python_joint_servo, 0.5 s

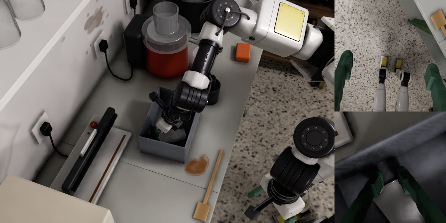R joints 150 28 -129 91 -77 0 26, 674 -400 27, 19 -38 -91, -85 -52 4, 24. L joints 169 9 -112 82 -84 45 156, 581 112 256, 0 0 -100, 0 -100 0, 124. Torso joints 330. Camera 943 327 1159, -24 -56 -80, -91 42 -2
right.servo_j([2.614, 0.495, -2.245, 1.586, -1.346, 0.006, 0.448])
right.gripper.move(0.024)
left.servo_j([2.952, 0.161, -1.959, 1.428, -1.474, 0.791, 2.722])
left.gripper.move(0.124)
torso.move(0.330)

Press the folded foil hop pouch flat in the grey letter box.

right.servo_j([2.630, 0.542, -2.243, 1.660, -1.300, -0.043, 0.351])
left.servo_j([2.952, 0.160, -1.958, 1.427, -1.475, 0.791, 2.722])
